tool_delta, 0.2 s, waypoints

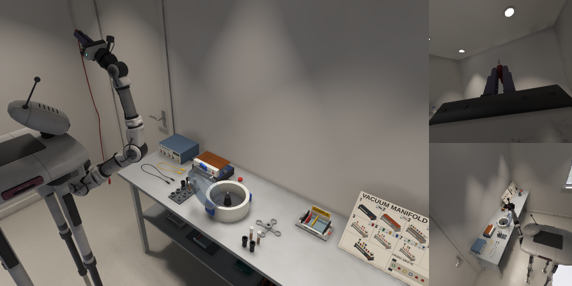R -568 228 1249, -73 -57 37, 45 0 89, 11. Base. Camera 1177, 0 52 85, 100 1 0

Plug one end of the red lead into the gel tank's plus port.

R500500500500500500489 B495528500
